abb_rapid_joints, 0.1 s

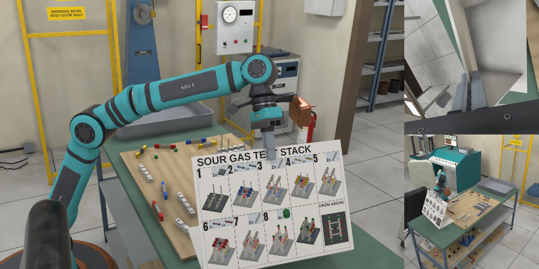R joints -9 21 51 -22 94 -33, 878 49 326, 28 -34 -90, -56 70 -44, 3. Base. Camera 1065 -829 758, -37 84 -39, 92 40 1
MoveAbsJ [-9.4,20.7,51.4,-22.4,93.6,-33.3], vmax, fine, tool0;
g_MoveTo 2.8;
Set_base [0.0,0.0,0.0];

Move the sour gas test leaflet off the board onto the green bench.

MoveAbsJ [-7.1,19.9,55.1,-22.2,85.2,-42.0], vmax, fine, tool0;
g_MoveTo 0.0;
Set_base [0.2,-0.1,0.0];
